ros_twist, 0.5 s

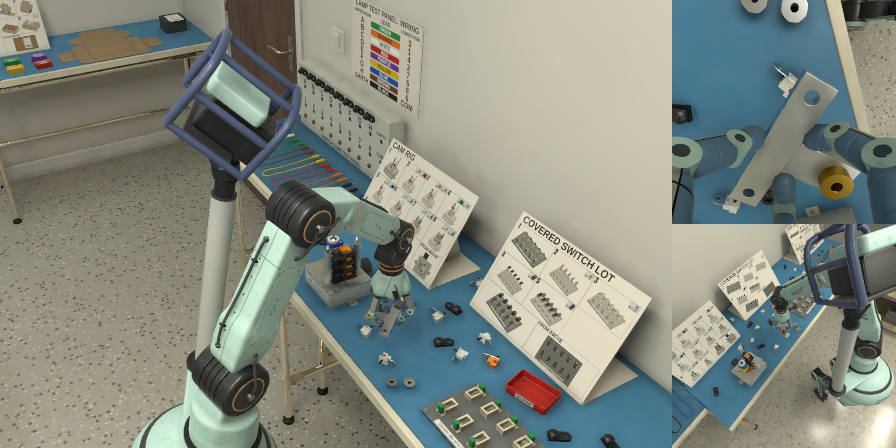R 330 270 125, 0 -1 -100, -89 45 0, 31, tips 0 -24 146, 21 11 146, -20 12 145. Base. Camera 88 -1042 1284, 7 83 -55, 100 -9 -1

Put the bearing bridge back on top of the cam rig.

twist: {linear: {x: -0.063, y: 0.187, z: 0.106}, angular: {x: -0.01, y: 0.00, z: -0.51}}
gripper: {position: 0.016}
thumb: {thumb_x: 0.000, thumb_y: 0.000, thumb_z: 0.000}
index: {index_x: 0.000, index_y: 0.000, index_z: 0.000}
middle: {middle_x: 0.000, middle_y: 0.000, middle_z: 0.000}
cmd_vel: {linear: {x: 0.000, y: 0.000}, angular: {z: 0.000}}
